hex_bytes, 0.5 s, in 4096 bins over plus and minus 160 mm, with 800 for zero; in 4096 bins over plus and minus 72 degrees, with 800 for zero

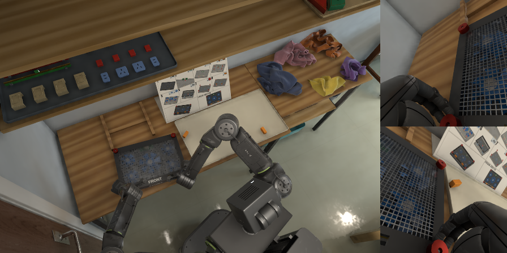R 27 1311 445, 0 100 0, 10 0 100, 19, tips 13 24 104, 20 56 105, 5 56 105, -8 35 47, -18 35 43. L -268 1311 351, 0 100 0, 82 0 -57, 20, tips 13 -23 104, 20 -54 106, 5 -55 106, -8 -34 49, -18 -34 44. Base. Camera 1362, 4 88 47, 100 -4 0

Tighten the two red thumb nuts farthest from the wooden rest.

8037FE7E38027FE76FB5E7E271484281288381B8028778298008008008008008008007FE7E27FE801892B5981483E80C80E7C380B7FF7BF8098018027EF7FD8027F7800800800
